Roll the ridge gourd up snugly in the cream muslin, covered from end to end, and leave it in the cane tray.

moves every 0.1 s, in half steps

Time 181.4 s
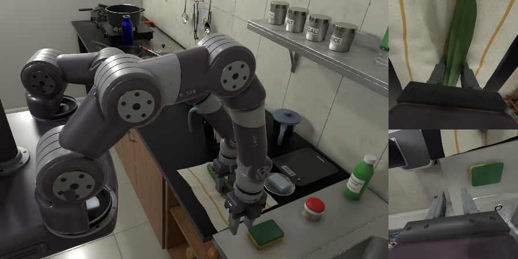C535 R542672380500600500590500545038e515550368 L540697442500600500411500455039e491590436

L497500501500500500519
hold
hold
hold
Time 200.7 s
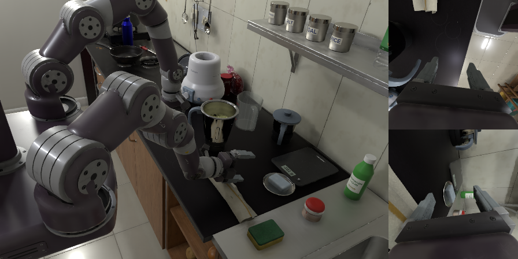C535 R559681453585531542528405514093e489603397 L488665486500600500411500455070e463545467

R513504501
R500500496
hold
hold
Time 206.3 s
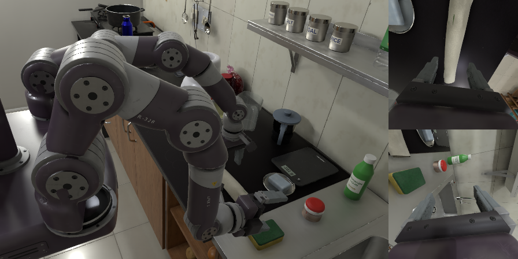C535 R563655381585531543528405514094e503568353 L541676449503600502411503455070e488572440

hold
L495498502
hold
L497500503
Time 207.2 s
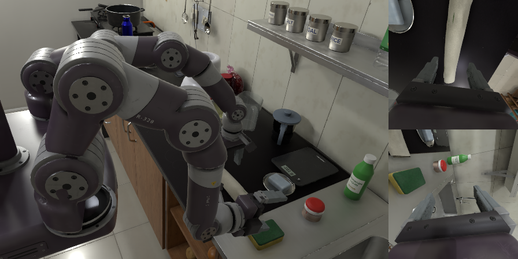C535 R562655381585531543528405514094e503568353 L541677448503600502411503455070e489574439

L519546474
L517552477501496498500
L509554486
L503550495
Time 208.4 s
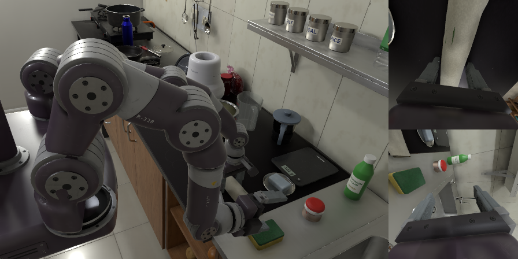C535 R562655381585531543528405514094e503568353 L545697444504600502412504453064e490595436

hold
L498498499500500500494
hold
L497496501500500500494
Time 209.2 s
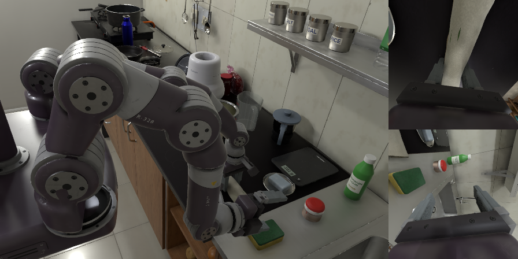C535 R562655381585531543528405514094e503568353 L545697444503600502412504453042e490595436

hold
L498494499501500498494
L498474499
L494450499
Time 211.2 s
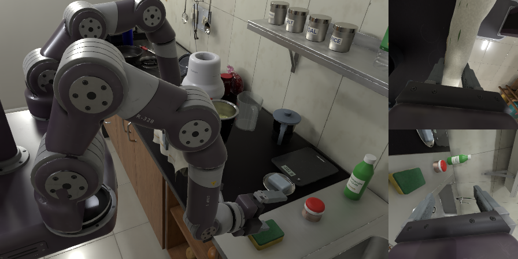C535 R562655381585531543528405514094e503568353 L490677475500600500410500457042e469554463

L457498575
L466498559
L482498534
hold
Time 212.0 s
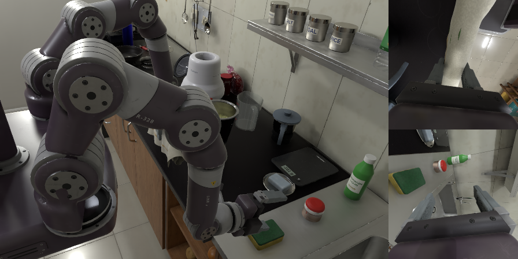C535 R562655381585531543528405514094e503568353 L483677488500600501410500457042e464554471

hold
L501498498
hold
hold
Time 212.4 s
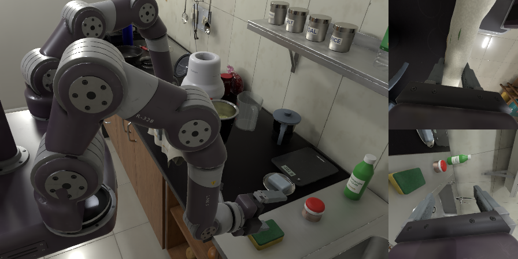C535 R562655381585531543528405514094e503568353 L484677488500600500410500457042e464555471

hold
B500502500
B500508500
B501519500
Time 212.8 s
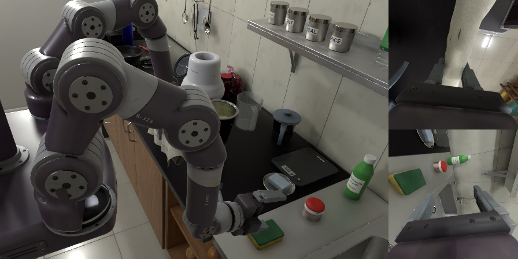C535 R562655383585531543528405514094e502568355 L483677489500600501410500457042e463555472

B501530500
L494500508 B502541500
B502550500
B503558500
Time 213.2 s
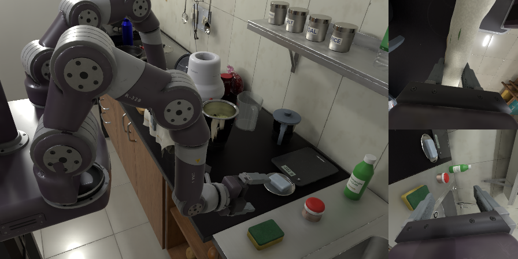C535 R554655400585531543528405514094e495568369 L475677506500600501410500457042e457555487

B502563500
B503568500
B503569500
B503568500
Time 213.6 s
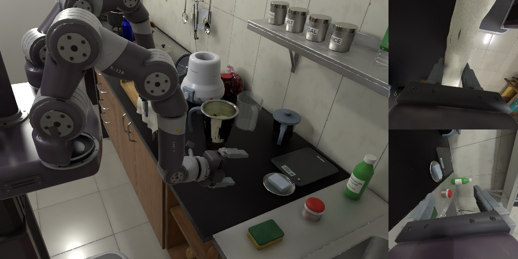C535 R542655425585531543528405514094e484568394 L463677532500600500410500457042e445554512

B502566500
B502561500
B502555500
B502547500
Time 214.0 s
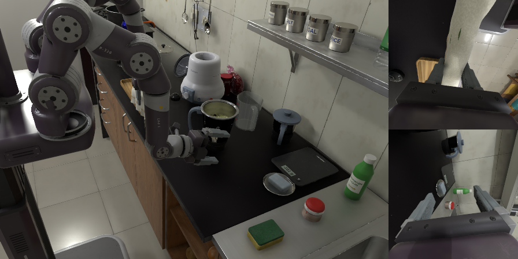C535 R532655446585531542528405514094e473568417 L454677552500600500410500457042e434554535

B502538500
B501527500
B500515500
hold
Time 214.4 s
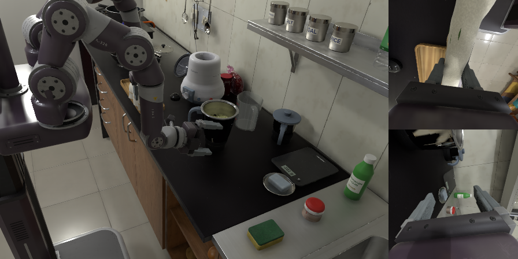C535 R527655457585531542528405514094e468568428 L449677564500600500410500457042e429554546

hold
hold
hold
hold
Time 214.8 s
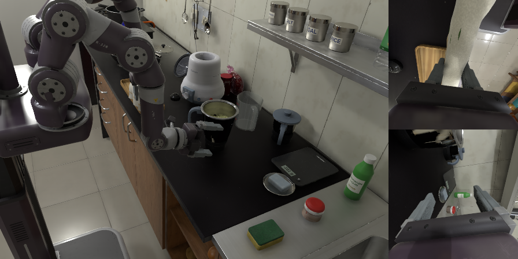C535 R528655456585531543528405514094e468568429 L449677563500600501410500457042e429555546

hold
hold
hold
hold
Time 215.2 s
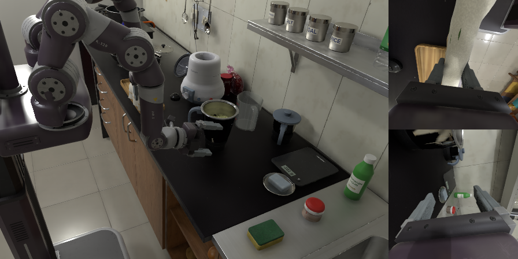C535 R527655457585531543528405514094e468568429 L449677563500600500410500457042e429555546

hold
hold
L500498529501500498500
L501500560503500495500
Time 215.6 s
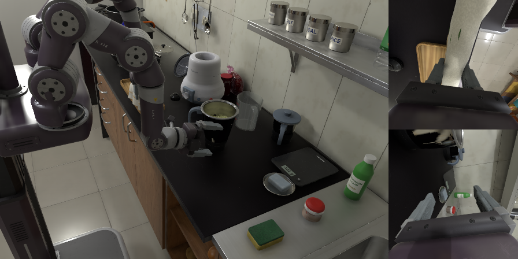C535 R528655456585531543528405514094e468568429 L449677567501600501410501457042e429555547

L503500589503498493500
L504502605504498491500
L506502615504498491500
L504500614506498492500
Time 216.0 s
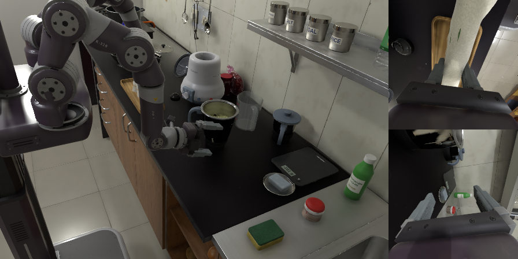C535 R527655457585531543528405514094e468568428 L450678589506600502410507456042e423561557

L504500614507498490500
L504502610507498490500
L501516589505500494500
L497530563504500495500
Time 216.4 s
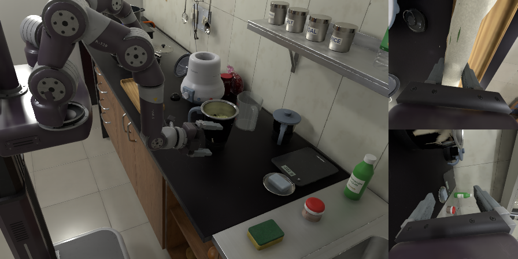C535 R527655457585531543528405514094e468568428 L451681609511599505411512456042e419571566

L493540534
L486542511502500501500
L479534493501500503500
L474524486498500504500
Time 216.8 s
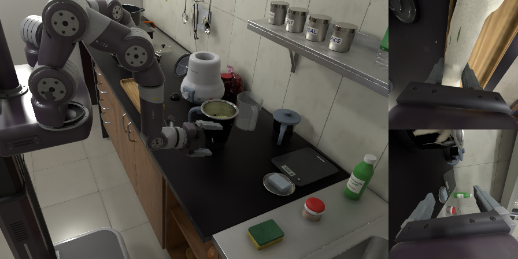C535 R527655457585531543528405514094e468568428 L448689612511599506411512456042e417580568

L471516482497500505500
L471516482497500507500
L474514486496500509500
L474514486495500511500
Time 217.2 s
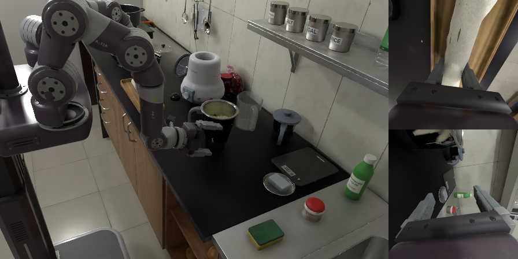C535 R527655457585531543528405514094e468568429 L443693609506600503411507456042e416582569

L477512487495500511500
L479510488496500509500
L486506491
L494500495499500502500
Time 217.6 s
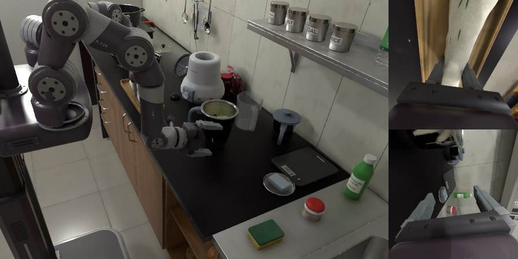C535 R527655457585531543528405514094e468568429 L439695608500600500410500456042e416584569

hold
hold
L499498497
hold
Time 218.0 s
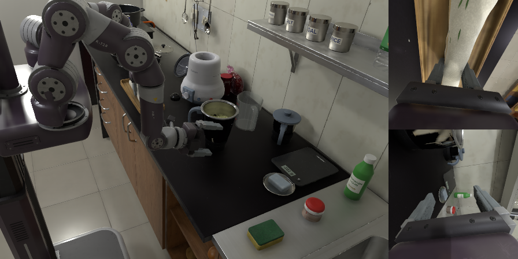C535 R527655457585531543528405514094e468568429 L439695608500600500410500456042e416584569

L500498496
hold
hold
hold
L499498497500500500516
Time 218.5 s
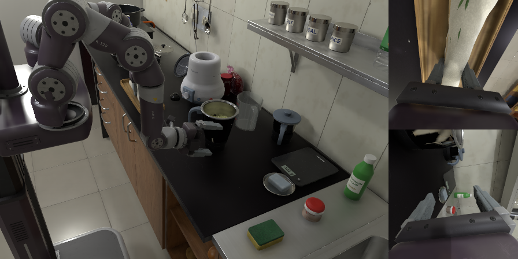C535 R527655457585531543528405514094e468568429 L439695607500600500410500456042e416584569

hold
hold
hold
L499490497
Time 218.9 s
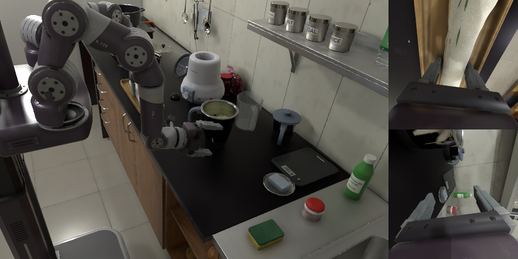C535 R527655457585531543528405514094e468568429 L439696607500600500410500456058e416584569

L499468497
L497444497
L496424494
L494416484
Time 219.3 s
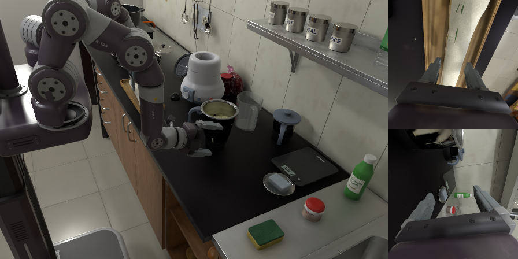C535 R527655457585531543528405514094e468568429 L439686607500600501410500456058e416575568

L488416464
L480420444
L472428427
L469432419
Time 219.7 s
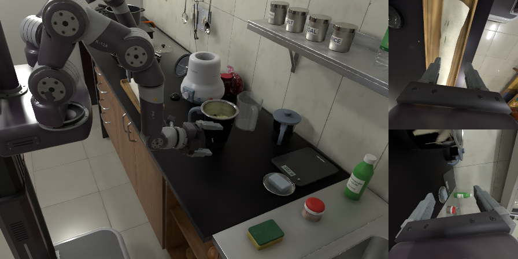C535 R527655457585531543528405514094e468568429 L435670597500600501410501456058e414556562

L470434418
L472438423
L475450435
L481464451
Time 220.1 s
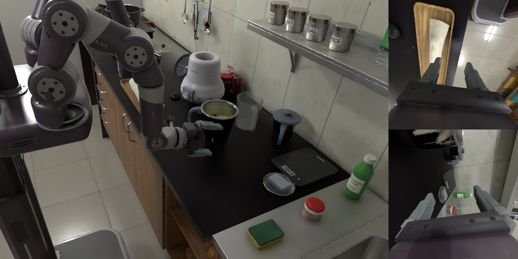C535 R527655456585531543528405514094e468568429 L430658582500600501410501456058e410540552

L489482475
L495494491
hold
hold
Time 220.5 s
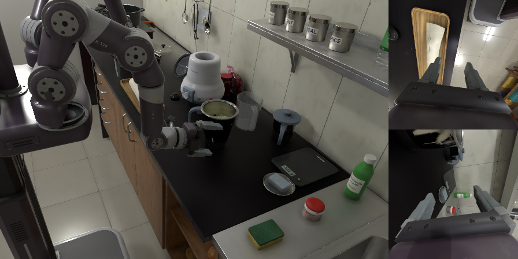C535 R528655457585531543528405514094e468568429 L428656579500600500410500456058e409538550

L499498497
hold
L499496497
hold
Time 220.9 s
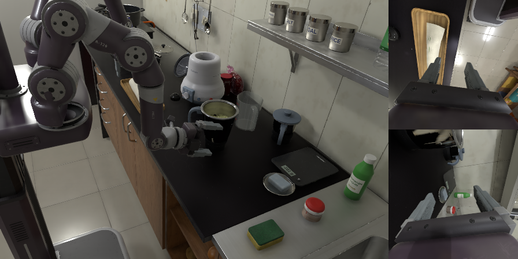C535 R527655456585531543528405514094e468568429 L429655579500600500410500456058e409538550

hold
hold
hold
hold
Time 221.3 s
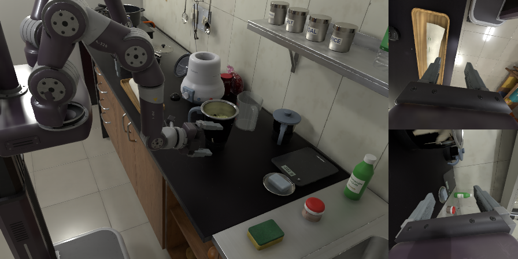C535 R527655457585531543528405514094e468568429 L429655579500600500410500456058e409538550

hold
hold
hold
hold
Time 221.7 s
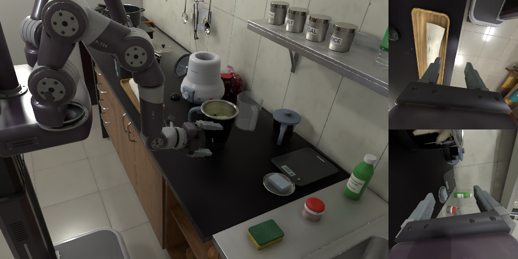C535 R527655456585531543528405514094e468568429 L429655579500600500410500456058e409538550

done
